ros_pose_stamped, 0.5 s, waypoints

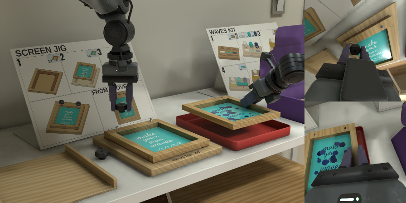R 461 -241 78, 76 8 -64, 11 -99 1, 19. L 520 168 108, 0 0 -100, -51 -86 0, 34. Base. Camera -548 622 450, 85 -44 -27, -46 -89 -1
right_pose: {position: {x: 0.4612, y: -0.2406, z: 0.0784}, orientation: {x: -0.904, y: -0.049, z: -0.423, w: 0.020}}
right_gripper: {position: 0.0192}
left_pose: {position: {x: 0.5195, y: 0.1681, z: 0.1078}, orientation: {x: 0.964, y: -0.265, z: -0.001, w: 0.000}}
left_gripper: {position: 0.0338}
base: {forward: 0.0000, left: 0.0000, turn_left: 0.000}

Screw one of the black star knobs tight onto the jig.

right_pose: {position: {x: 0.4611, y: -0.2406, z: 0.0784}, orientation: {x: -0.904, y: -0.049, z: -0.423, w: 0.022}}
right_gripper: {position: 0.0002}
left_pose: {position: {x: 0.5359, y: 0.0747, z: 0.1191}, orientation: {x: 0.991, y: 0.134, z: -0.002, w: -0.001}}
left_gripper: {position: 0.0000}
base: {forward: -0.0001, left: -0.0001, turn_left: 0.000}
